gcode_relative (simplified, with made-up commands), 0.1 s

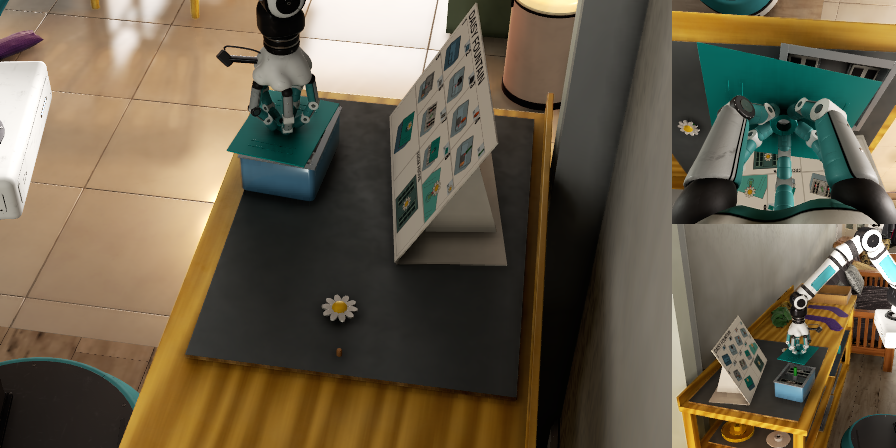R 561 184 178, 0 0 -100, 89 45 -1, 27, tips 0 -22 146, 19 -6 146, 12 17 146, -12 17 146, -20 -7 146. Base. Camera 588 -1390 1338, 3 75 -67, 100 -4 0

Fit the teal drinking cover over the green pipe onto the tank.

G91 G1 X2.6 Y20.4 Z-2.2 A0.1 B0.0 C0.8 S12.2
